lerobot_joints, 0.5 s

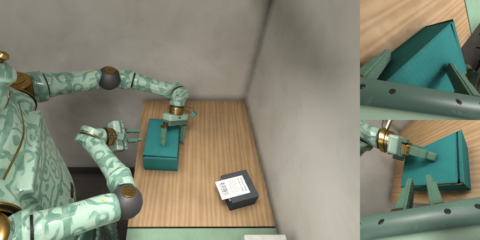R joints 76 -7 -101 105 49 -116 -12, 420 154 174, 81 26 -53, -3 -87 -49, 24. L joints 82 23 -96 41 -80 96 -81, 562 161 83, -27 -56 -78, -80 -33 51, 109. Torso joints 340. Base. Camera 405 -503 986, 18 64 -75, 96 -27 1
{"right_j1.pos": 75.8, "right_j2.pos": -7.2, "right_j3.pos": -100.5, "right_j4.pos": 104.8, "right_j5.pos": 48.6, "right_j6.pos": -115.7, "right_j7.pos": -11.8, "right_grip.pos": 22, "left_j1.pos": 81.5, "left_j2.pos": 22.8, "left_j3.pos": -96.1, "left_j4.pos": 40.5, "left_j5.pos": -80.5, "left_j6.pos": 95.8, "left_j7.pos": -81.1, "left_grip.pos": 99, "t1.pos": 339.7, "forward.pos": 0.0, "left.pos": 0.0, "turn_left.pos": 0.0}

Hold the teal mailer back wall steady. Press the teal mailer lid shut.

{"right_j1.pos": 78.0, "right_j2.pos": 14.4, "right_j3.pos": -96.8, "right_j4.pos": 113.5, "right_j5.pos": 39.4, "right_j6.pos": -96.0, "right_j7.pos": -6.9, "right_grip.pos": 33, "left_j1.pos": 80.9, "left_j2.pos": 21.7, "left_j3.pos": -96.4, "left_j4.pos": 38.5, "left_j5.pos": -80.8, "left_j6.pos": 95.7, "left_j7.pos": -82.4, "left_grip.pos": 98, "t1.pos": 339.2, "forward.pos": 0.0, "left.pos": 0.0, "turn_left.pos": 0.0}
